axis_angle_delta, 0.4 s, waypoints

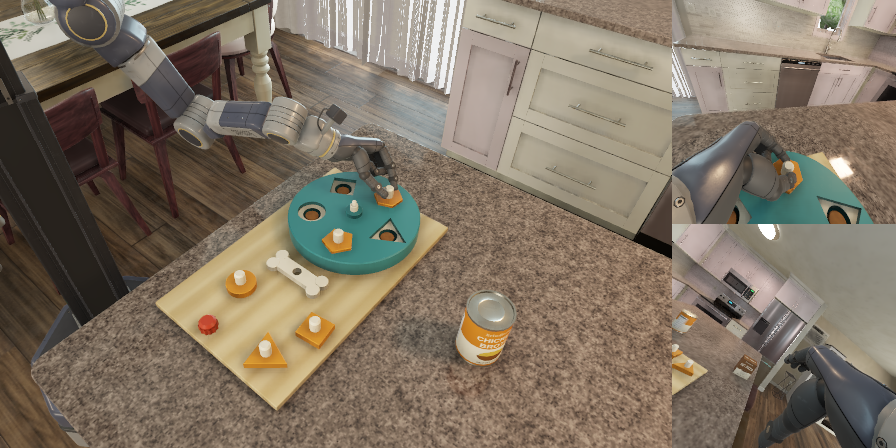R 484 -101 238, 65 17 -74, 72 19 67, 96, tips 15 -12 123, 21 106 124, 4 106 125, -13 107 122, -28 104 102. L 541 532 71, 70 11 -71, 17 -99 1, 6, tips 15 -31 124, 16 -60 126, 7 -45 63, -10 -43 56, -22 -42 51. Base. Camera 1063 -6 720, -55 43 -71, 62 79 0

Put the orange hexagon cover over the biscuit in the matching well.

right position: 0.0 0.0 0.0
left position: 0.0 0.0 0.5; gripper: 1.4; thumb: 0.0 0.7 0.0; index: -0.1 -0.7 0.0; middle: 0.0 0.0 0.1; ring: 0.0 0.0 0.1; little: 0.1 0.1 0.0
base: 0.0 0.0 0.0
